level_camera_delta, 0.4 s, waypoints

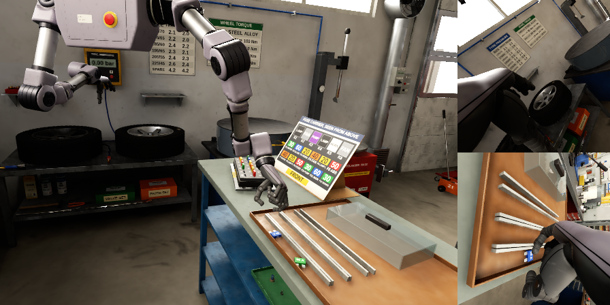R 148 445 849, -37 80 -47, 88 15 -44, 17, tips 15 24 109, 23 69 109, 5 44 74, -11 40 66, -27 37 59. L -627 198 1539, 0 88 48, -25 46 -85, 96, tips 15 12 123, 26 -105 124, 5 -106 125, -16 -106 122, -40 -102 103. Base. Camera 508, 2 29 96, 100 -5 0

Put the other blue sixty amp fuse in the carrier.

R508516458509557467499t500500500i500499501m500500499r500500500l500500500 L500500500 B500500500
